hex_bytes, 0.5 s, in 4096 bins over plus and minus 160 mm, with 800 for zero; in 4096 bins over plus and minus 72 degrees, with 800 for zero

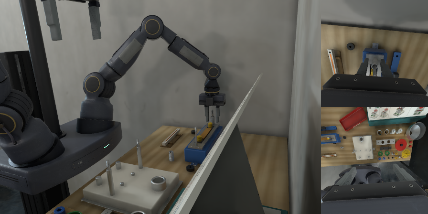R -181 -33 549, 0 100 0, -44 0 -90, 110. L 213 355 1036, 0 100 0, 89 0 -45, 35. Base. Camera 445, -2 26 97, 100 7 0

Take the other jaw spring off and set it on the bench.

8008008008008008000007F68057817F47FC800DE4800800800
